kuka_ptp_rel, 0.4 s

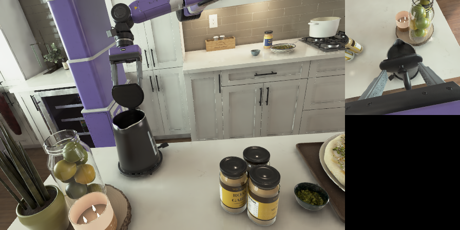R joints 70 103 97 99 111 77 95, 82 -609 300, 1 -53 -85, -100 -1 0, 79. Torso joints 584. Camera 348 -1344 571, -14 87 -48, 99 8 -14

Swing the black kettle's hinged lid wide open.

PTP_REL {A1 -1.80, A2 4.89, A3 -4.65, A4 4.93, A5 -5.17, A6 3.81, A7 -1.74}
